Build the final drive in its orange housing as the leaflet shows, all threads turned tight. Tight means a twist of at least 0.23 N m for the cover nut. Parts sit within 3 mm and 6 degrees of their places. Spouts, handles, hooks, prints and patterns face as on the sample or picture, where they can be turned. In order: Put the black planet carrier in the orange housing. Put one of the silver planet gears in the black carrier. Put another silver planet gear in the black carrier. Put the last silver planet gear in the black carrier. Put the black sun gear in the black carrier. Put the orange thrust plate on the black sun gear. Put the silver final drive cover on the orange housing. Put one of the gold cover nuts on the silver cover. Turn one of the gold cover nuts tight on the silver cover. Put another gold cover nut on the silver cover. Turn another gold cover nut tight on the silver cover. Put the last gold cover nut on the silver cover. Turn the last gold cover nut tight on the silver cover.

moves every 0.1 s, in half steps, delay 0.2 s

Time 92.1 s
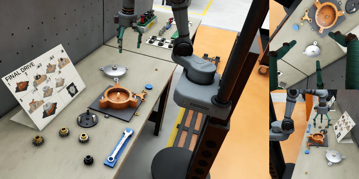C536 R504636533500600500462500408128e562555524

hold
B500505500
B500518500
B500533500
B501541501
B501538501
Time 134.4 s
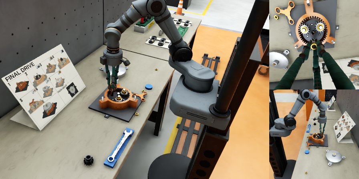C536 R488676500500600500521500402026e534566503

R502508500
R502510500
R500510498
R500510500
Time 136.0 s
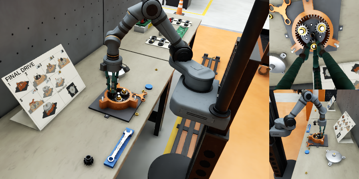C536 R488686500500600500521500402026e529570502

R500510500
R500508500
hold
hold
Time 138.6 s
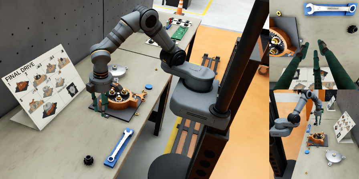C536 R479679438500600501536500407040e521574465

R483518393498492502500
R483522393498492502500
R485526395500492502500
R485530397500490502500
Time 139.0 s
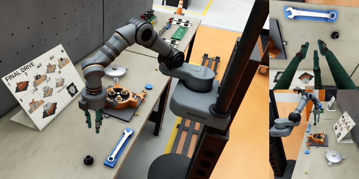C536 R475683414501600500541500409040e515582447

R487536403498492500500
R487538427498494500500
R491536457498494502500
R494522483
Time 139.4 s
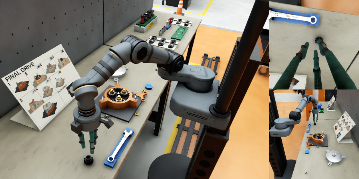C536 R472690394501600501546500411040e511594430

R497506496
hold
hold
R500508500500502500500
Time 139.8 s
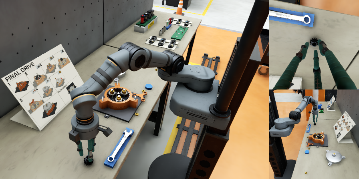C536 R472693392500600500548500412040e511596429

R500518500500504500500
R500524500
R500526500498500500476
R500518500498500500500
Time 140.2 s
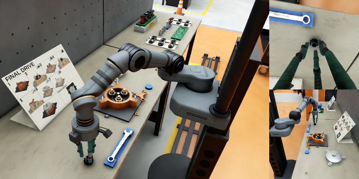C536 R472696392500600500546500411040e510598428

R500508500
hold
hold
hold
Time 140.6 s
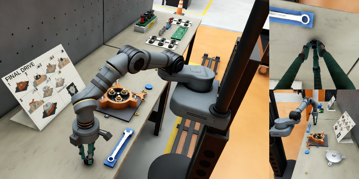C536 R472699391500600500546500411023e510599428

hold
hold
R500480500
R500464500
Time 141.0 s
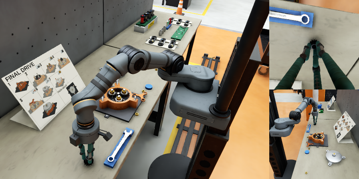C536 R472699391500600500546500411022e510599428

R500472502
R500490500
hold
R500500500
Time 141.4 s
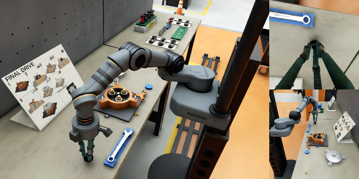C536 R472694392500600500546500411022e511596429

hold
hold
B500493500
B500481500
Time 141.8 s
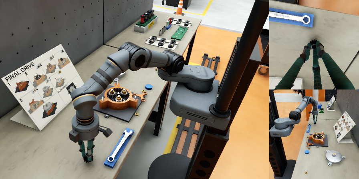C536 R472694392500600500546500411022e511596429

B499467500
B499455500
B500446500
B499441500
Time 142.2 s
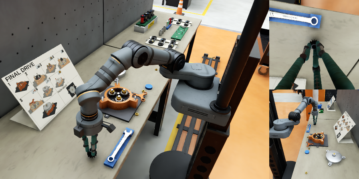C536 R477694403500600500546500411022e516596441

B499439500
B500440500
B499445500
B499452500
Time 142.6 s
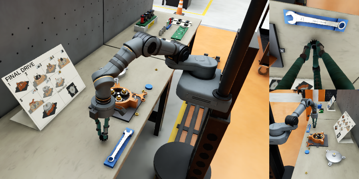C536 R487694428500600500546500411022e526596465

B500462501
R499500496502500500500 B500474501
B500488500
R499502496
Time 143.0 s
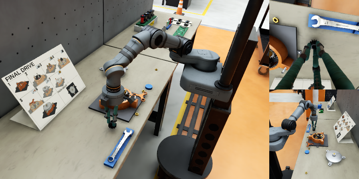C536 R494694444500600499546500411022e533596481

hold
hold
hold
hold
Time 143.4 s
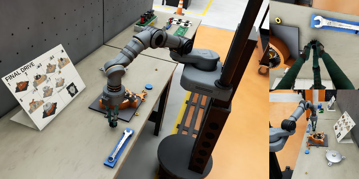C536 R494694444500600500546500411022e533596481

hold
hold
R502472508500494500500
R502446520500488500500
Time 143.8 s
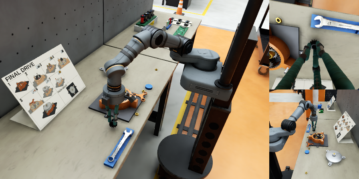C536 R494694444500600500546500411022e533596481

R502436553500482500500
R504440583500480500500
R508448598500478498500
R509456604502476498500
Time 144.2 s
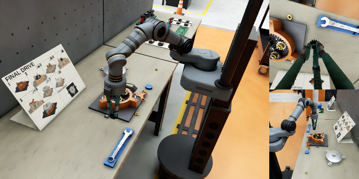C536 R494682455499600500557500418022e536585491

R509466606502478498500
R508474609502478498500
R506486611502478500500
R507500607502478500500
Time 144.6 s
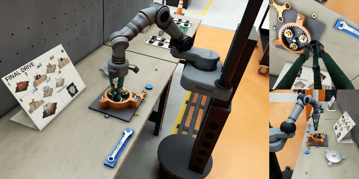C536 R496674478500600499570500429022e540575509

R508518578502482498500
R505530544502488498500
R502524518502494500500
hold
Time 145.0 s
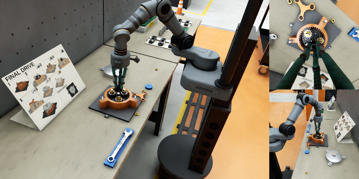C536 R498677495500600500579500439022e542573520

hold
hold
hold
hold
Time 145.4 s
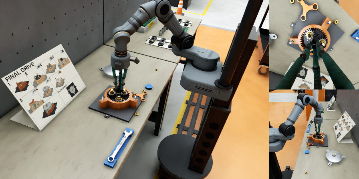C536 R498678496500600500580500439022e542573520

R500500498
R498500498
hold
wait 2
R500502500
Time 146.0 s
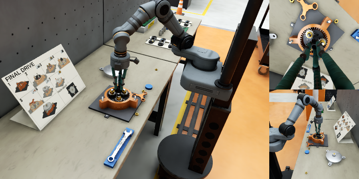C536 R497678496500600500580500439022e541573520

R498506502
R496508503
R498510500
R500510500
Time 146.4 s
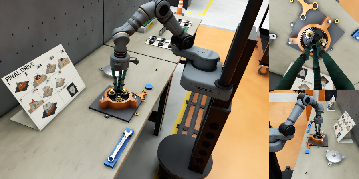C536 R497679496500600500579500439022e541574520

R502512500
R500510500
R500510500
R500510500
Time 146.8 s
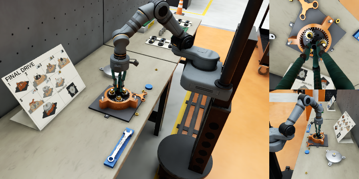C536 R497682496500600500580500439022e540575519

R500510500
R500510500
R500510500
R500510500
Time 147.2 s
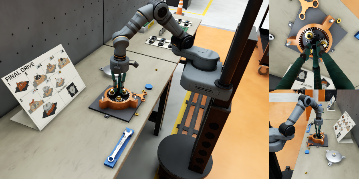C536 R497684496500600500579500439022e539576519

R500510500
R500510500
R500510500
R500510500
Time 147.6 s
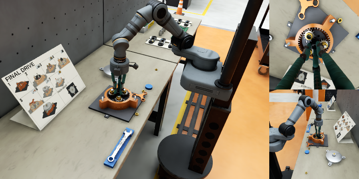C536 R497687496500600500579500439022e538577518

R500512500
R500510500
hold
hold
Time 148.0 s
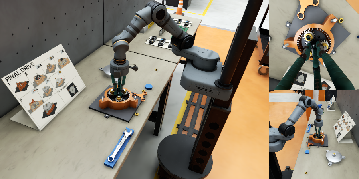C536 R497689496500600500580500439022e537578518

R500502500500500500510
R500500500500500500508
hold
hold
hold
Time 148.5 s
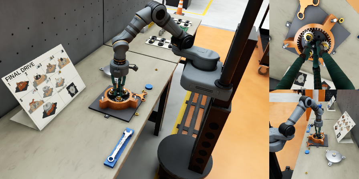C536 R497689496500600500580500439030e537579518

hold
hold
R500472500
R504442501500498500510
R527430511500492500500
